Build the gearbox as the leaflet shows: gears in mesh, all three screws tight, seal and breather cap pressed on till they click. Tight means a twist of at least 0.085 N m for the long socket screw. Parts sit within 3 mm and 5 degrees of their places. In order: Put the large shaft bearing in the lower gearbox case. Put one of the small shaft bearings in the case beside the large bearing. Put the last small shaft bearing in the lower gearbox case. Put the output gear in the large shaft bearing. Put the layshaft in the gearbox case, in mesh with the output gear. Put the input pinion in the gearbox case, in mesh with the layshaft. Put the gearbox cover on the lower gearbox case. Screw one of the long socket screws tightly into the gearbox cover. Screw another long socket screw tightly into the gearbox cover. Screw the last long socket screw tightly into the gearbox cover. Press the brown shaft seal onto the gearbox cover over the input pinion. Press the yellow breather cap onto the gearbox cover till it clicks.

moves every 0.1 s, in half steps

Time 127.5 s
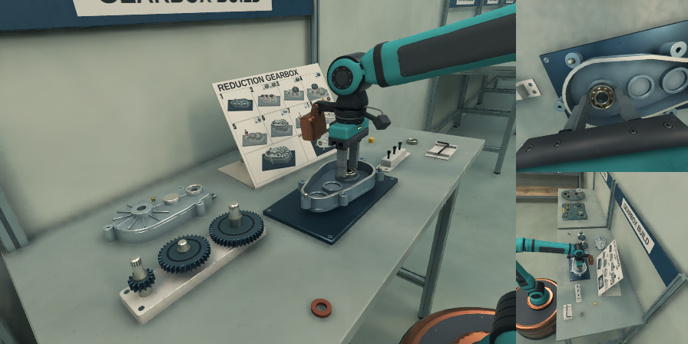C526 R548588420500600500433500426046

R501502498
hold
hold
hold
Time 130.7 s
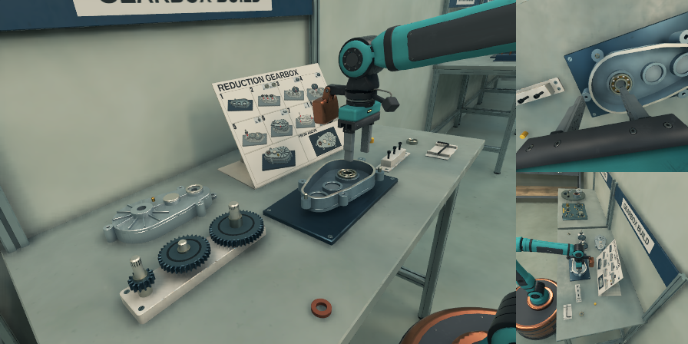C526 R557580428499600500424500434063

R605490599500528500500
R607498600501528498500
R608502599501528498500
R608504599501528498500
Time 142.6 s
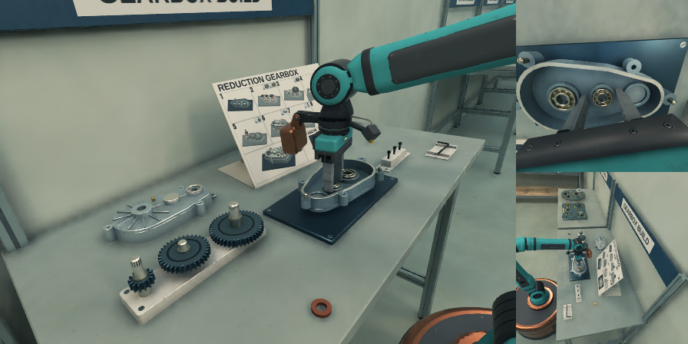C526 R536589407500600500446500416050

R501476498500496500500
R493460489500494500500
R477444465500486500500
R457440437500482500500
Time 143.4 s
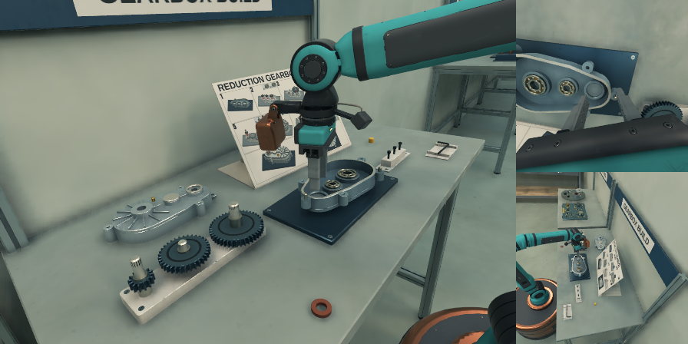C526 R523578389500600501461501408050

R416498378499476502500
R416502378497476501500
R416502378497474501500
R414504377497474501500
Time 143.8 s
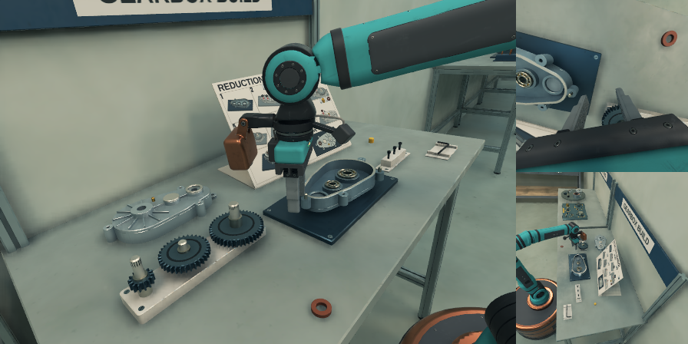C526 R510579371500600501473501404050

R417504377499476502500
R417504377499476502500
R417504377499476502500
R416504378497476501500
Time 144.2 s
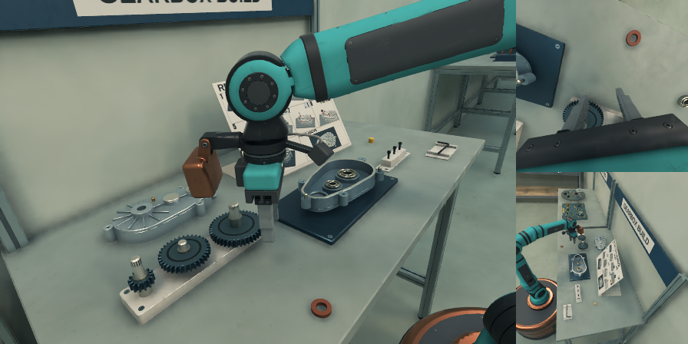C526 R496579352500600501486501401050

R416506378497476501500
R416506378497476501500
R416506378497476501500
R416508378500474500500
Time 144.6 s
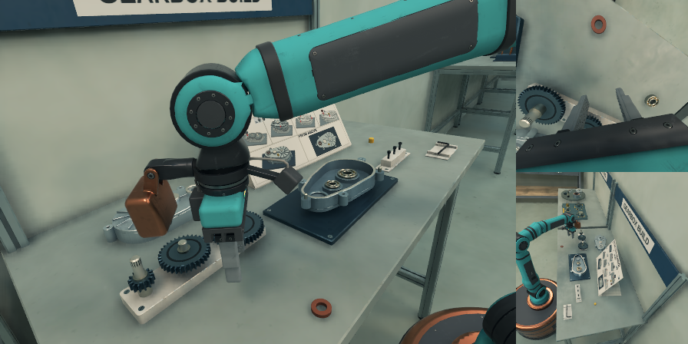C526 R483580333500600500499500400050

R416510378500474500500
R416516381499474502500
R421524389497476501500
R431534402497476501500
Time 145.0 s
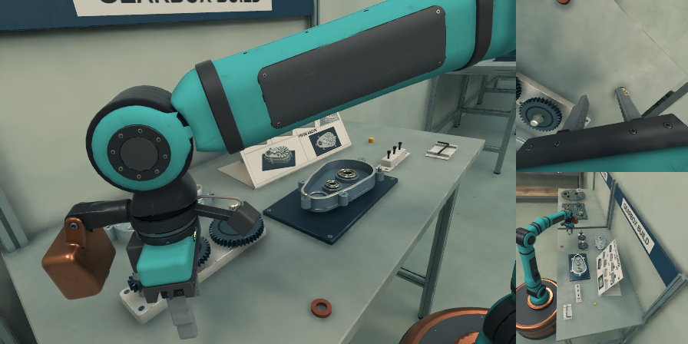C526 R470583315500600501513501401050

R448544422497476501500
R462546443499478502500
R480540468499482502500
R491530485
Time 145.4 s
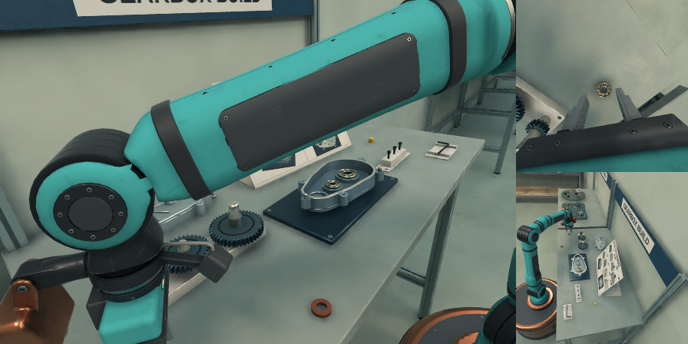C526 R464590307500600500524500403050

R499520494500494500500
hold
R501506498
hold
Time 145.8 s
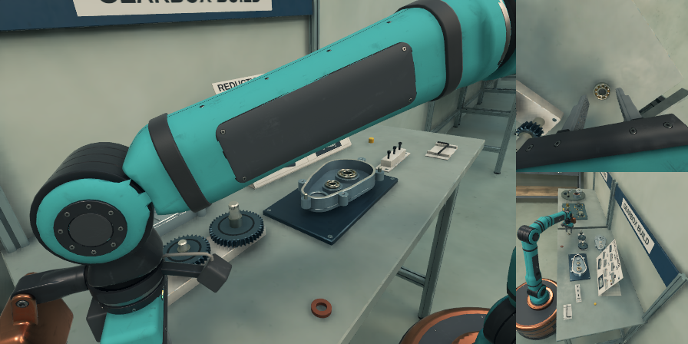C526 R463592306500600500526500403050

R502500501
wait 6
R504496500
hold
hold
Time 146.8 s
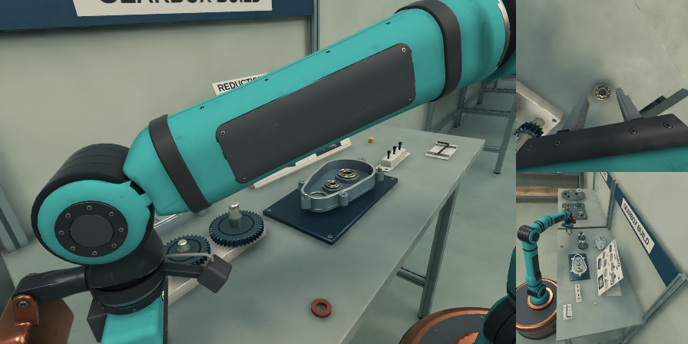C526 R463593306500600500526500403050

hold
R503508499500500500504
R503518499
R503524499
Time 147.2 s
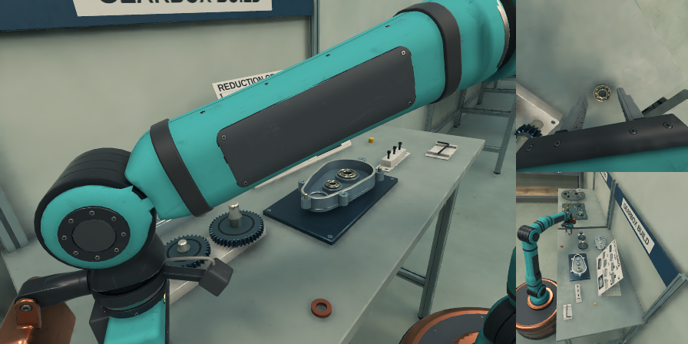C526 R464594306500600500526500403054

R503522499
R503514499
R503508499
R503504499
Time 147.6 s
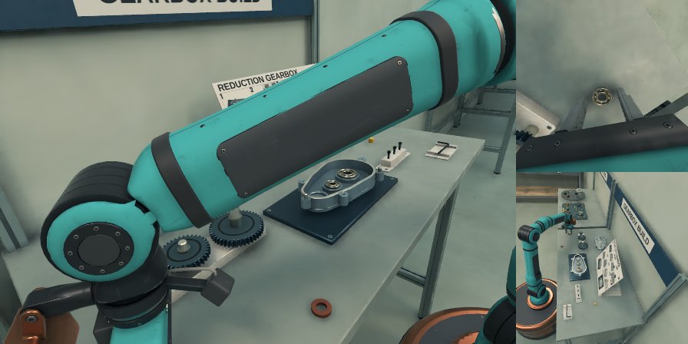C526 R464597306500600500526500403054

hold
hold
hold
R502496501499500502460
R502496501499500502460
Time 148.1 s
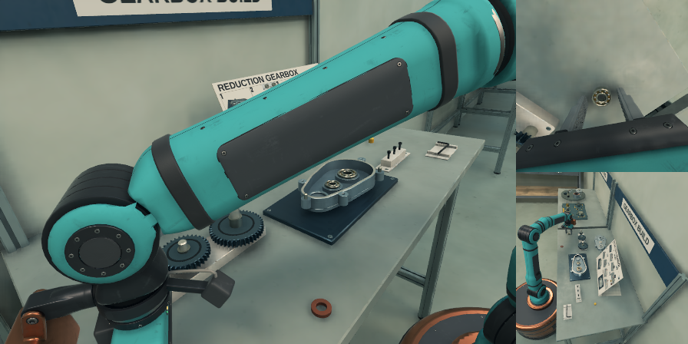C526 R464598306500600500526500403048

R502496501500500500460
R503498499500500500490
R503494499500500500490
R503480502500502500490
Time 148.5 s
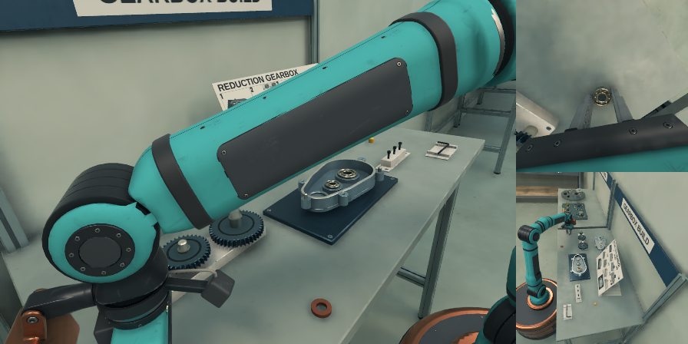C526 R464598306500600500526500403034

R507462507500504500500
R521442527500510500500
R536432551500516500500
R557434578500520500500
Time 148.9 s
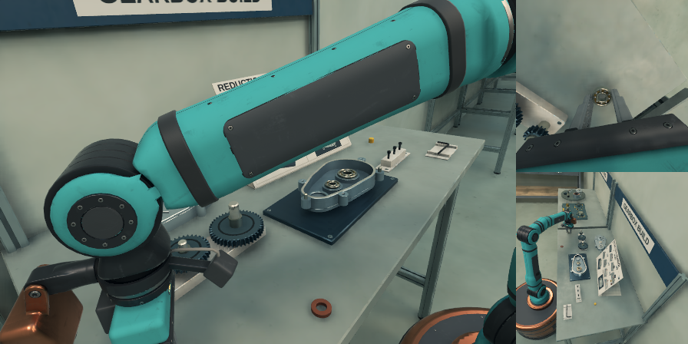C526 R466591309500600500522500402034

R569442598500522500500
R577456610500524500500
R580466617500524500500
R584472619502524501500
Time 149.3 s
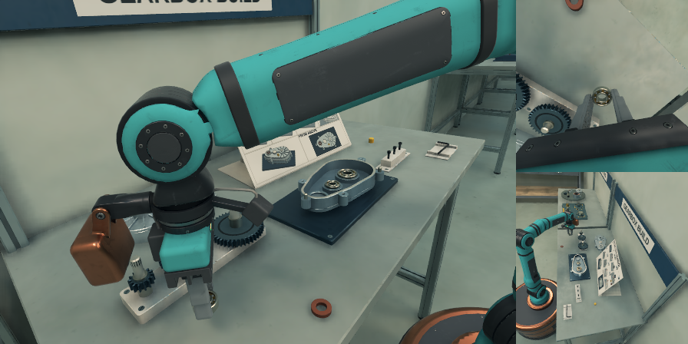C526 R476583325500600499509499400034

R582478621502522501500
R585480620503522499500
R582482621501522498500
R582482621501524498500
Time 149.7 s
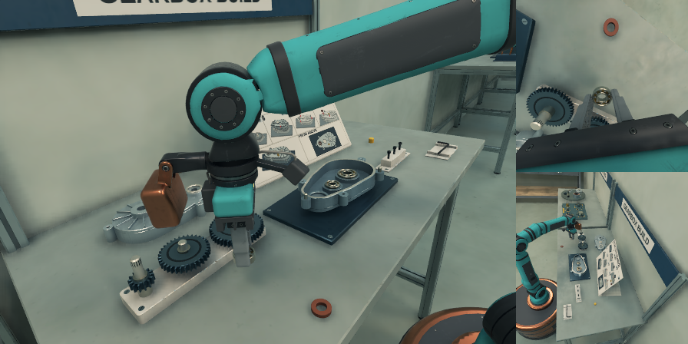C526 R489580343500600499497499400034

R584482622500524500500
R585480620502524501500
R585480620502522501500
R585482620503522499500
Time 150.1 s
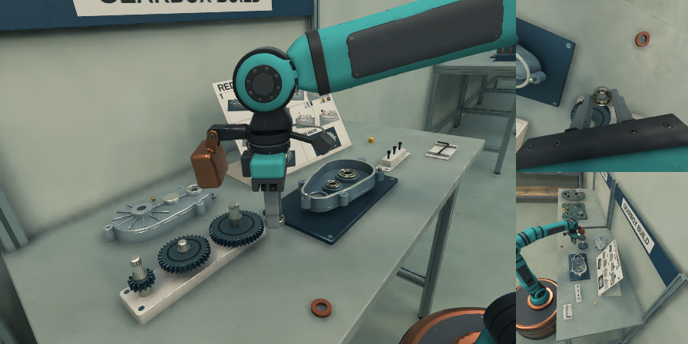C526 R502578362499600499484499401034

R584484622503522499500
R584488622503522499500
R582492621503524499500
R578504616501524498500
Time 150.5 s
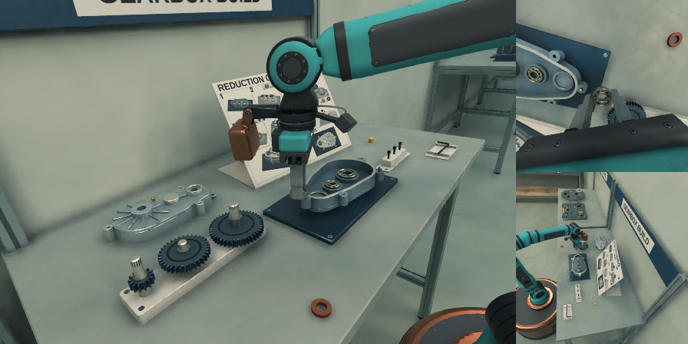C526 R515576380499600499473499404034

R572516607501524498500
R558536584501522498500
R541548559503518499500
R525548532503512499500
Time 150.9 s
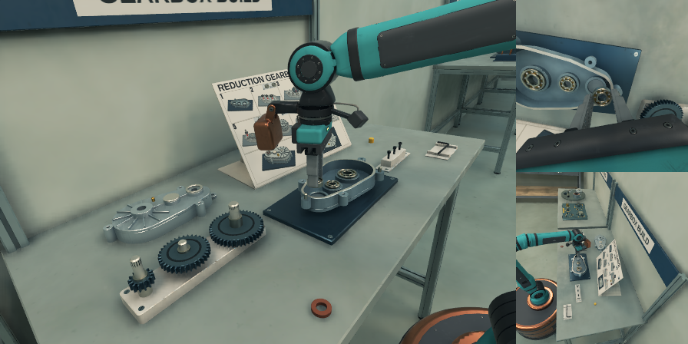C526 R524580395500600499461499408034

R512540515
R506526506
R502516501
R502508501
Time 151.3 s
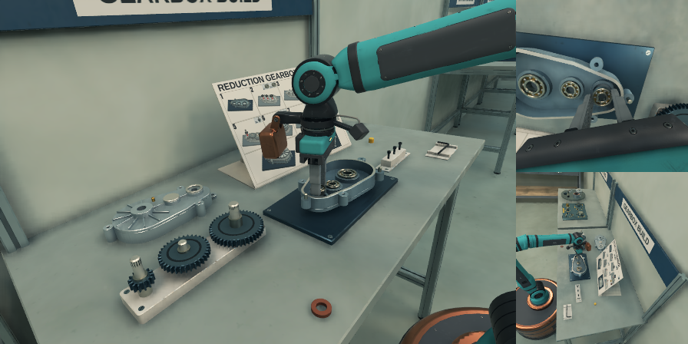C526 R526586397500600500458500409034

hold
R501500498
R501500498
hold
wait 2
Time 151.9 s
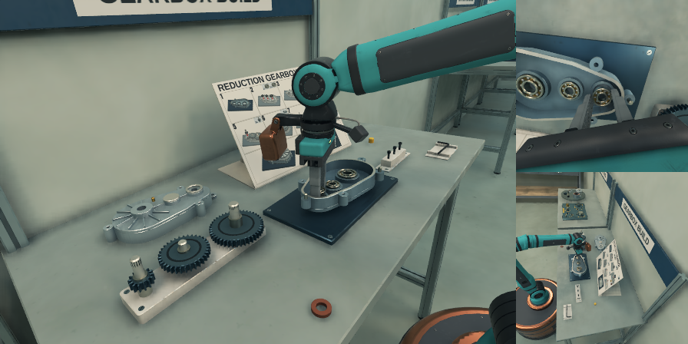C526 R525587397500600500458500409034

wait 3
R501498498
hold
hold
R502500497
R503502495
R503506495
R502506497
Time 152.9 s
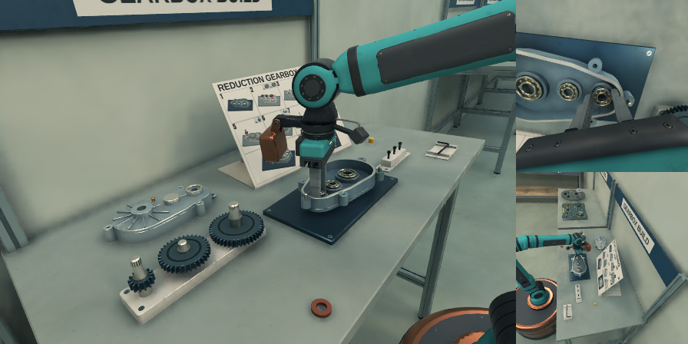C526 R526587396500600500458500409034

R501508498
R501506498
R503504499
hold
R501502498
R501502498
